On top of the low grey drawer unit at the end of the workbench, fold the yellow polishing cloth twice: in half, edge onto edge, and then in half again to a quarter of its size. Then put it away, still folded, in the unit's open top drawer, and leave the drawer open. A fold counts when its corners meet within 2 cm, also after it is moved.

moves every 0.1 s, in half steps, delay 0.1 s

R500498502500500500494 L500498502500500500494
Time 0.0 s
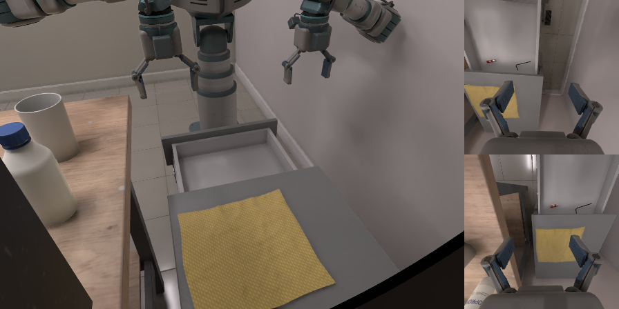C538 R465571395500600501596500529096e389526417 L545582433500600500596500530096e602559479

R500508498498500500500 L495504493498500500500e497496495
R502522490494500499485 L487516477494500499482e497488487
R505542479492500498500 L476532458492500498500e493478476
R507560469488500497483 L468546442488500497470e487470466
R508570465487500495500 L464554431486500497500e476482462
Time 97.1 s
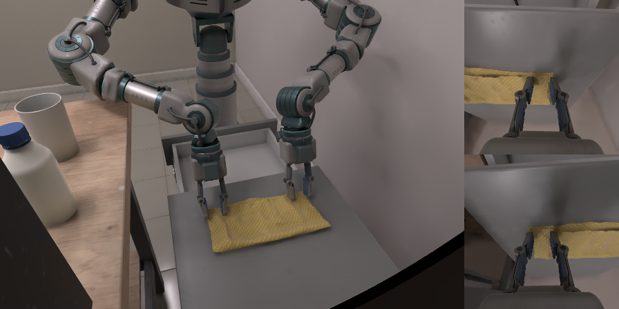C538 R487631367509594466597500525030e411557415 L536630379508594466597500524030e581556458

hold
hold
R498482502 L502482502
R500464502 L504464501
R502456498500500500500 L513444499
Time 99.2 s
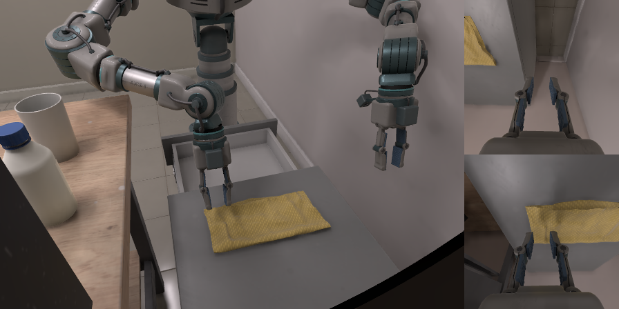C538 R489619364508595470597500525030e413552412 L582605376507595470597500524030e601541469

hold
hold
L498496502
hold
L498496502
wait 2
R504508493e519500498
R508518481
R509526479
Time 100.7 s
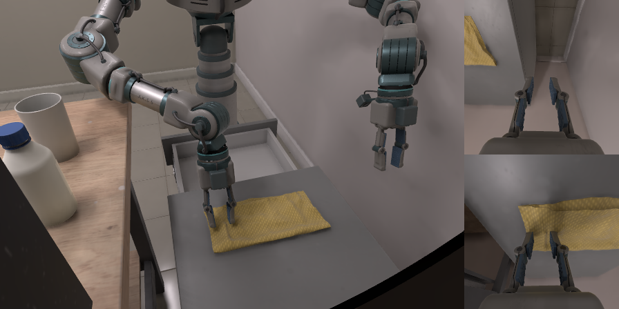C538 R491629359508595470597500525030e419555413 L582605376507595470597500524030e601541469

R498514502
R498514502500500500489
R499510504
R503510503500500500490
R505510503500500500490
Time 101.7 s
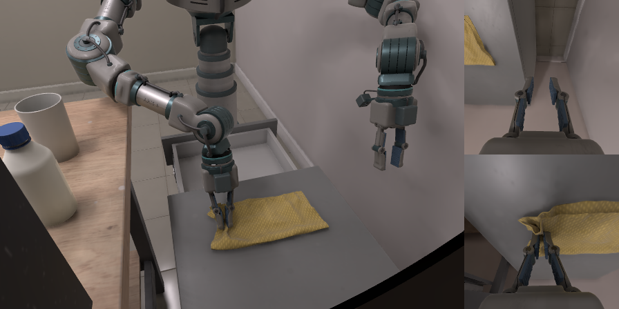C538 R493631359507595470597501525006e421557413 L581605376508595470597500524030e601541469

hold
R501508504
R503492505
R507474506500500498500
R507458504
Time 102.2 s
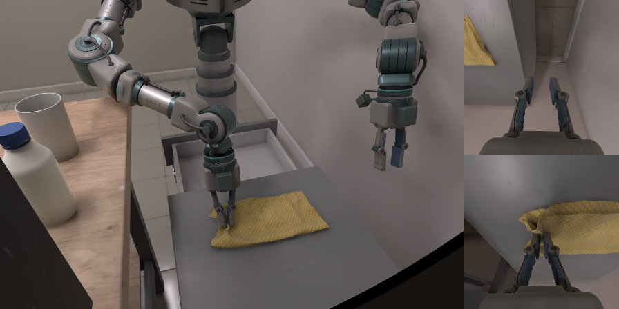C538 R494630360507595470597501525006e422557413 L581606376507595470597500524030e601541469

R503456503e502478492
R502472502
hold
hold
hold
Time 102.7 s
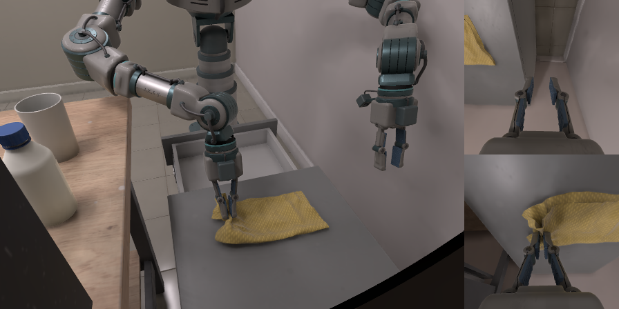C538 R495623360508595470597500525006e421553412 L582605376507595470597500524030e601541469

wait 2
R498506502 L478498499
R496514501 L453500498
R494518501 L429504495
R494516501 L412508491
R495516503 L402514491
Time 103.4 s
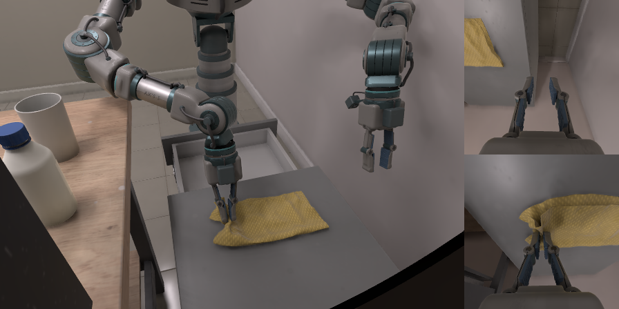C538 R495626359508595470597500524006e421554412 L573606375507595470597500524030e598542466

R496516501 L402520489e446514457
R496516501 L405528487e440516458
R496514501500500500505 L407534486500500500500e433524461
R492508500 L409540486e428530464
R488506499500500500511 L417544486e427530468
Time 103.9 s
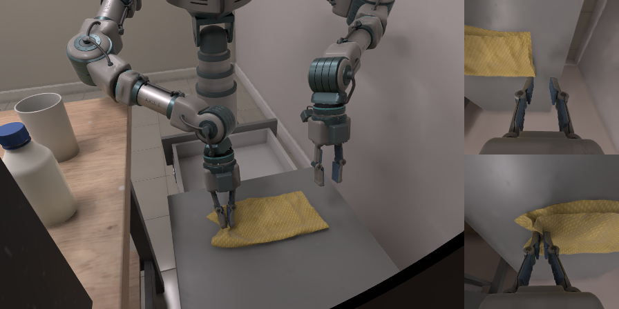C538 R494631359508595470597500524007e422556413 L546613372508595470597500524030e583546456

R488506499 L432544485e432528473
R488506499500500500507 L445542488
R488506499 L465538492
R490506500502500502506 L482534498
R490506500 L494528501
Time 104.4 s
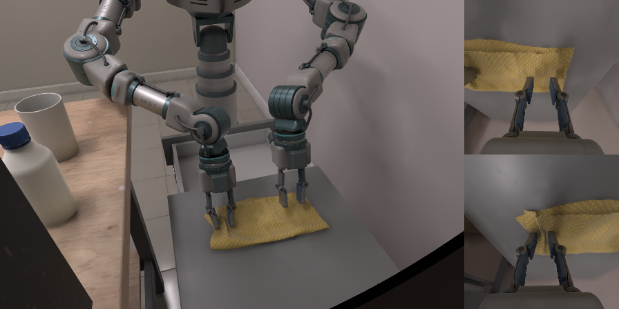C538 R492631359509595470597499525024e420556413 L529626368508595470597500524030e567553450

R492506500 L500520502
R491506502 L502510502
R493506503 L502500500500500500500
hold
hold
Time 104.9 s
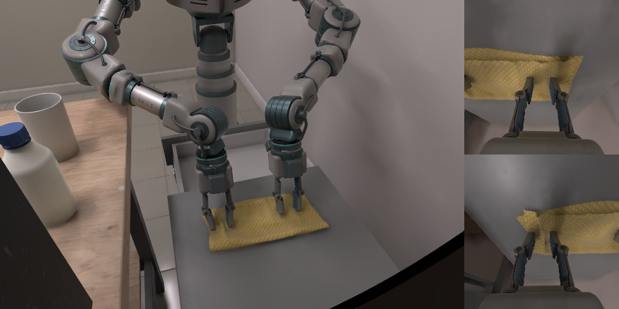C538 R490631359508595470597500525030e419556413 L528630368508595470597500524030e565556451

R516504512 L520500513
R534502524 L538500523
R550502533 L553500530
R556502535500500500500 L558500535e554496524
R559504538 L560500536e554494526
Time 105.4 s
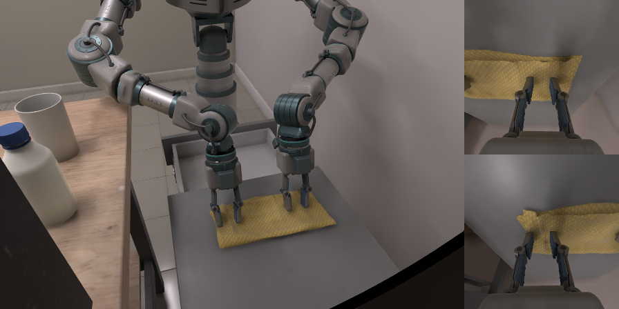C538 R496631362507595470597500525031e423557413 L535630372508595470597500524030e573556454

R557504537 L560500536e551496528
R557504537e548504504 L558500535
R556504535 L556500535
R550504531 L552500532
R539500527 L542496525
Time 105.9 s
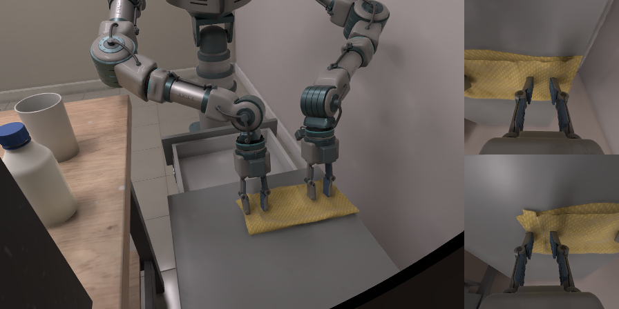C538 R512631370507595470597500525031e435558414 L550631380507595470597500524030e588554462

R521484517 L523480515
R506464510500500498490 L509460506500500502505
R497456514504500499490 L509452506502502511500
R494462525508500502488 L516460510504506521510
R495474532510500502500 L522472511502508529500
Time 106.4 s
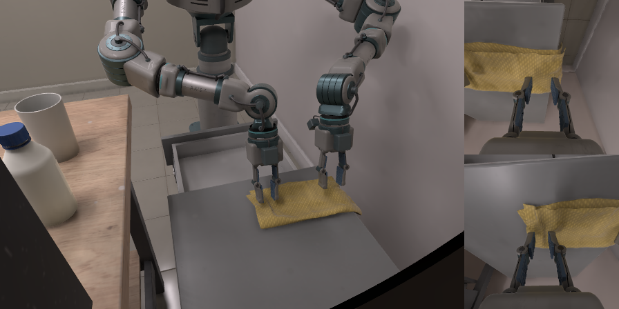C538 R517626374508595470597500525024e438557413 L556626384505595470597502524035e595551467

R495484532510500502495 L524482511503508533507
R494490527507500504500e504494499 L524488511503508533500
R495492521507500504500e504494499 L523490509501508533507
R497494514e506498499 L523492509501506533500
L522496511503506533507
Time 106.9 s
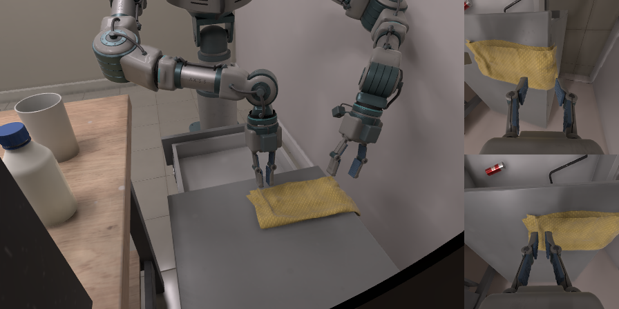C538 R516621382505598479597500525012e436555413 L563620386473593474593531517055e603552475

L521496509503504533500
L519500508503504533507
L519502508501504533500
L517506508501502533510
L517508508501502533500
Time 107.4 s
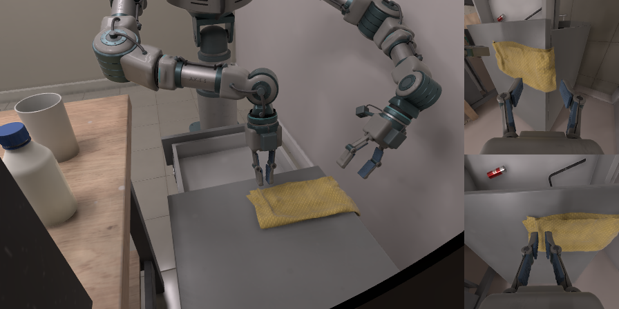C538 R516621383505598479597501525012e436554412 L570621388444580479579559515068e603558479

L515508507502502529500
L509508504501502523500
L505506503501500515500
L501502504501500506500
hold
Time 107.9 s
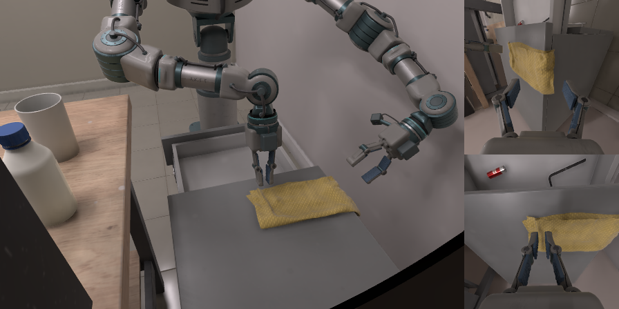C538 R516621383505598480597501525012e436554412 L574624389426565481563576515078e596563475

hold
hold
hold
R506502501500496500500 L494502501
R512510501500490502500 L490510500
R514520501499488504500 L486512499
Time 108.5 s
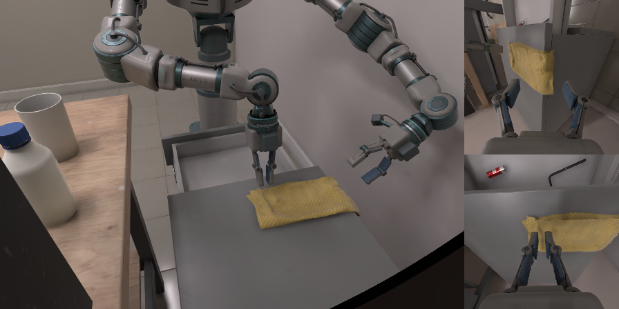C538 R517621383505598480597501526012e437555413 L574624389426564481562577515078e595564474

R513526499499488504500 L486512499
R508524500498492502500 L488510499
R502522502 L487510501
R497522503 L486510499
R496518501500500500508 L486510499
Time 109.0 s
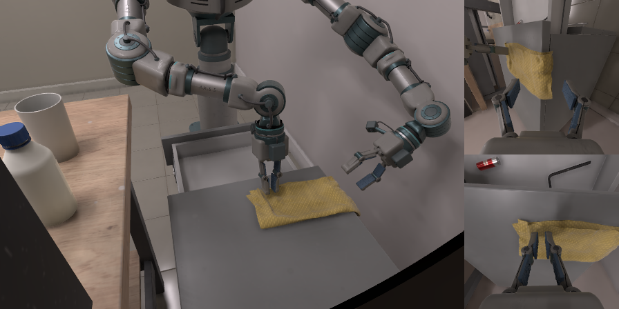C538 R520628382504598479594503534012e442557414 L571629388426564482562577515078e592566472

R494508499 L484508499
R490502498500500500516 L484508499
R488502497 L486508499
R488502497500500498510 L484508499
R486502497 L482508498
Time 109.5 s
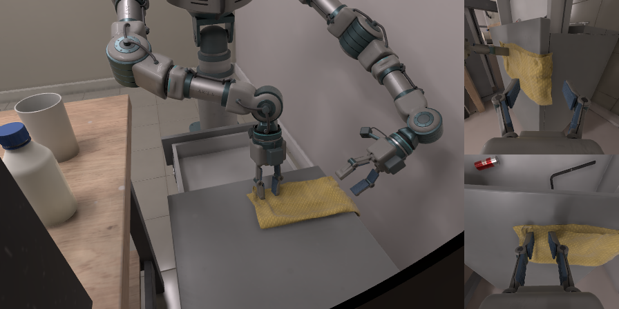C538 R519631382504598479594503534028e441559415 L568632387426564482562577515078e589567470

R488504499500500498511 L484506500
R486504497 L484506500
R488500497 L482506500
R490486500 L482504498
R493470503 L482502498
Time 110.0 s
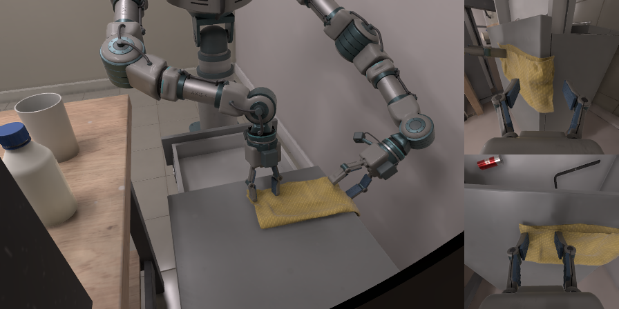C538 R516631381506598479594501534048e438559414 L563635386426564482562577515078e585569468

R494454507e494476490 L482500500
R489450512 L480498500
R484460517 L480496500
R482474519 L480494500e492496490
R487486512 L487494501
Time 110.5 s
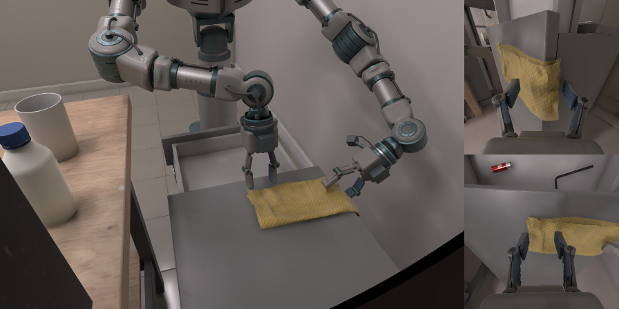C538 R514621383506598479594502534047e433554412 L559637385426564482562577515078e584570468

R495492505
hold
hold
L497496503
hold
R487492503 L497490503
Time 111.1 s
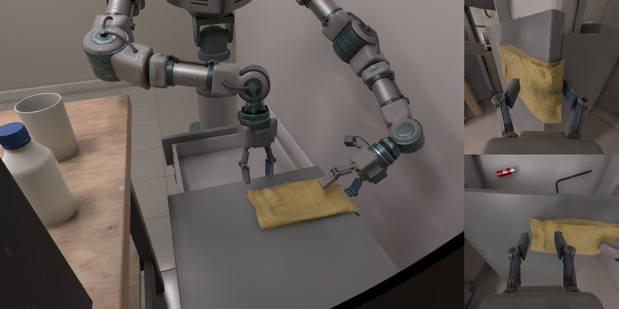C538 R512620384505598480594502534047e432553412 L558637384426564481563577515078e584569467

R471480504498502498500 L495480503
R452466504497504497493 L497474503
R438458505497506497500 L501472506
R431456507496506499500 L501472506
R430454511496506499500e432476502 L501474504
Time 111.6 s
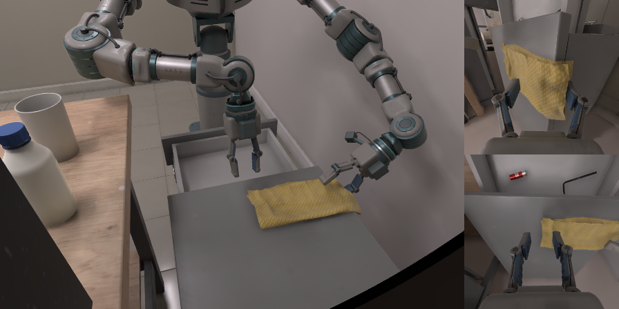C538 R503614385506597477595501531040e421551411 L558633385426564481563576515078e587568470

R432452514498506498490e436472504 L500474502
R433452516 L498474502
R433452516500504500500 L501480504500500500487
R435452518500504500500 L507490506
R436450523500504500500 L511498506500500500476
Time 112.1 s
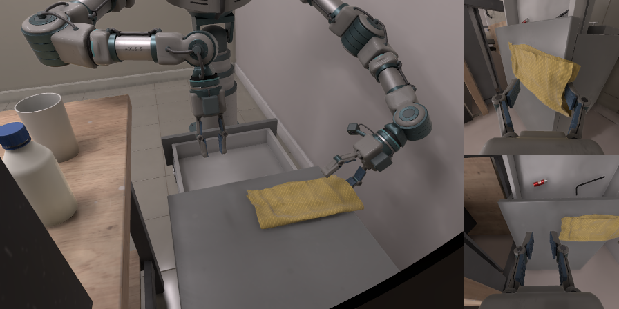C538 R485602389507597475596500527030e402544414 L558627385426564481563576516075e591566471

R437450525 L511502506
R439450526 L513506507500500500480
R441448526 L511506506
R440448530502502502500 L511506506500500500481
R442448532503502503500 L509506506
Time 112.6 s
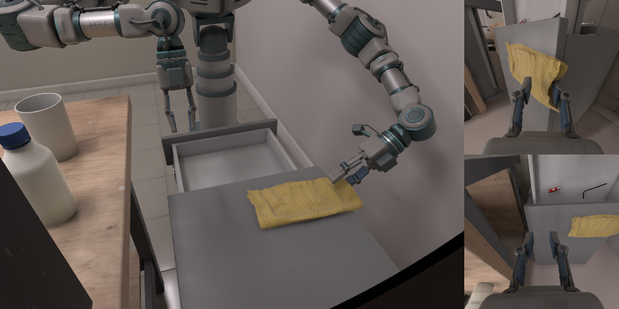C538 R468589396507596474597500525030e385538420 L562629386426564482562577516037e590566471

R445450537508500502500e453468527 L509506506500498500483
R446450539510500502500 L507506506
R446448541509500504500 L507508504500500500484
R450448542511500505500 L505506503
R456454542512500503500 L503502505
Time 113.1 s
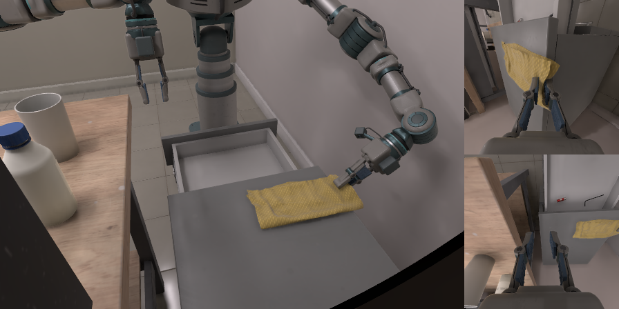C538 R453575406505598480597500525030e371530429 L564632386426564481562577516004e589567470

R466464534510500502500
R477476522
R492486510503500503500 L499498504
R499494504
hold
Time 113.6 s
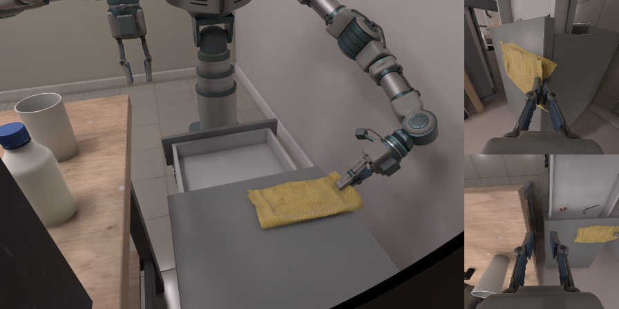C538 R445567413504599486597500525030e365527434 L565633386426564482562577516002e588567469

hold
hold
hold
R503496503
hold
hold
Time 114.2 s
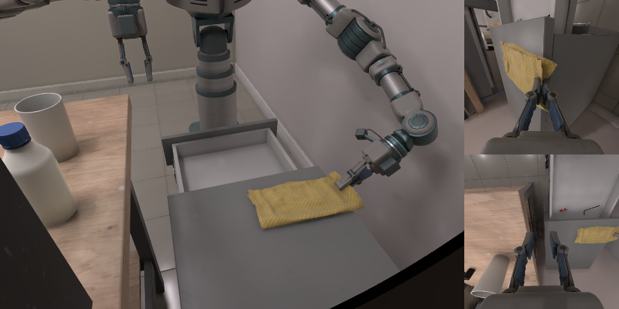C538 R445567413503599487597500525030e366527434 L565633386426564482562577516002e588567469

hold
L496480501501500494500
L492464500502500490500
L488456499503500488500e527472508
L484456500503500486500
R500498502 L478452497504500482500
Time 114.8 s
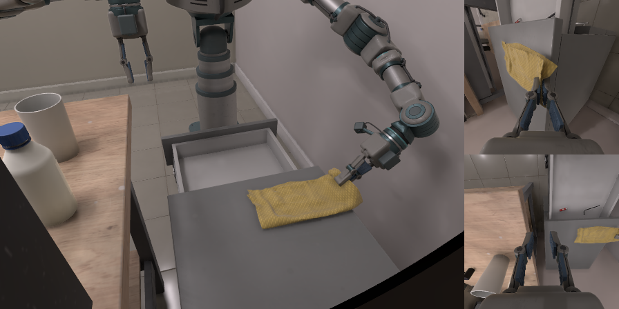C538 R445567413503599487597500525030e366526434 L563627386430569482567572517002e594564472

L470450496507500479500
L467454493507500479500
L465460492507502479500
L463466492507502477500
L461472491507500477500
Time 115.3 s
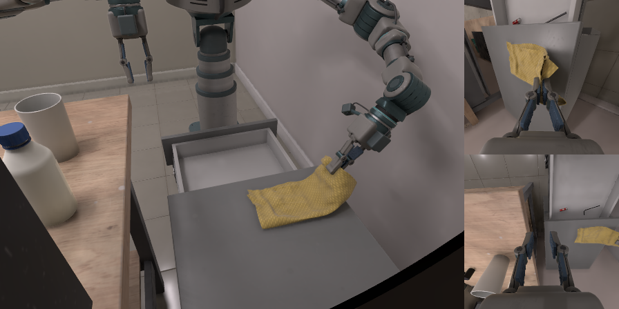C538 R445567413503599487597500525030e366526434 L555616384444582486579557520002e597555470

L459476493507500477500
L459478493507500477500
L459484491505500477500
L457488491505500477500
L457494491505500477500e452476459
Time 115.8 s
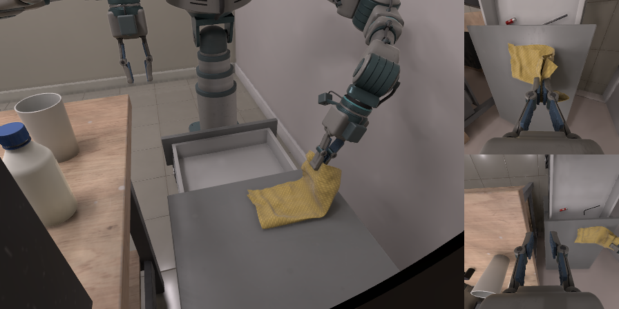C538 R445567413503599487597500525030e366526434 L544610381464593491590537523002e591547462

L459500491505500479500e447480460
L459504493505500479500
L458508495503500476500
L459512493501500476500
L459516493501500476500
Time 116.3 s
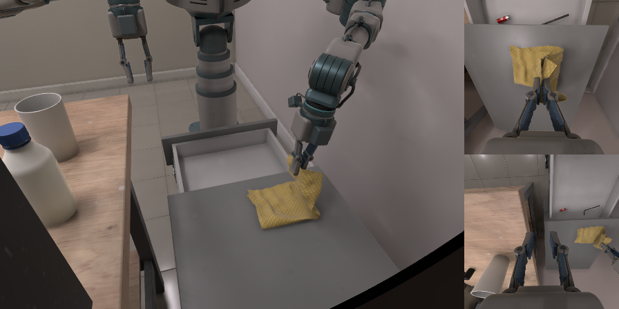C538 R445567413503599487597500525030e366526434 L533611379485599495596516524002e578542452

L457522493501500476500
L459530493501498478500
L464532494500498482500
L472526496499500485500
L485514501500500492500
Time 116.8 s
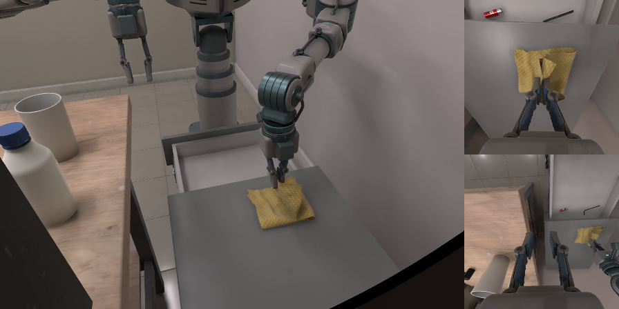C538 R445567413503599487597500525030e366526434 L521619376506600496597495525002e559544446

hold
hold
hold
hold
hold
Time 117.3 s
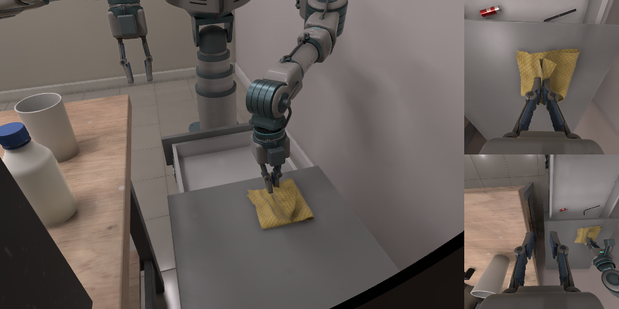C538 R445567413503599487597500525030e366526434 L519621376510599495597492525002e555545445

L503498503
hold
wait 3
L497498503499500494500
L491502502499498487500
L489504502497498485500
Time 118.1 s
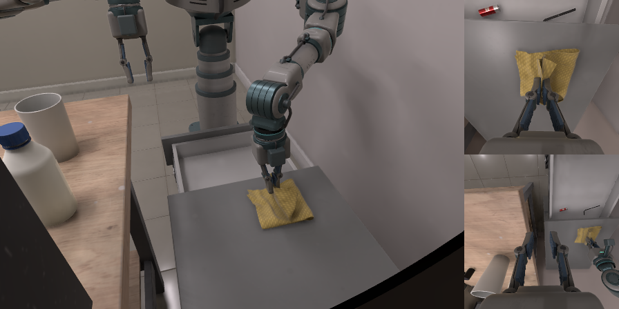C538 R445567413503599487597500525030e366526434 L519621376511599495596490525002e554545445

L490504500497498485500
L490504500497500487500
L489504502497500485500
L491504502497498485500
L491506502497498485500
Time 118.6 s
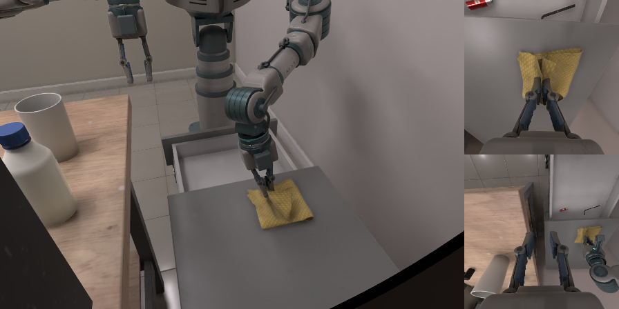C538 R445567413503599487597500525030e366526434 L516623375525597493594478526002e544546444

L491506502497498485500
L491506502499498485500
L493506503499498485500
L491504502497498485500
L487502501497500487500e435530517
